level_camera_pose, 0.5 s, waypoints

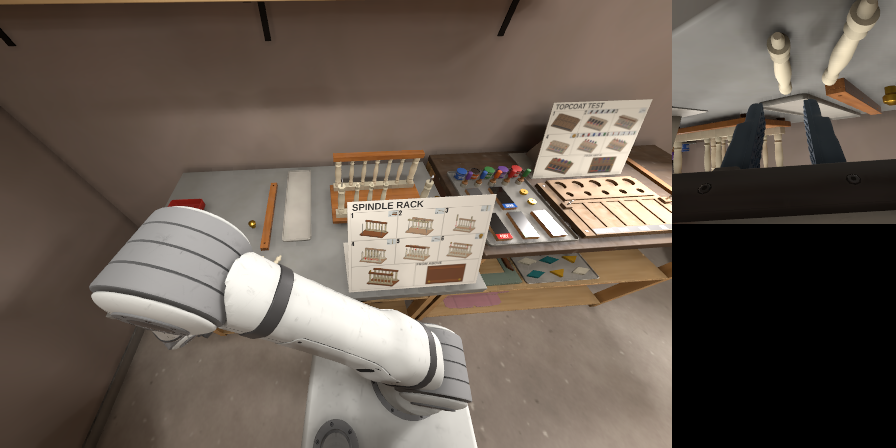R -255 640 285, 35 60 72, -90 0 43, 30. Base. Camera 706, 0 79 62, 100 0 0
R436660321535560572410500543030 B500500500

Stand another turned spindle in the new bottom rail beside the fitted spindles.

R436672321535560572410500543030
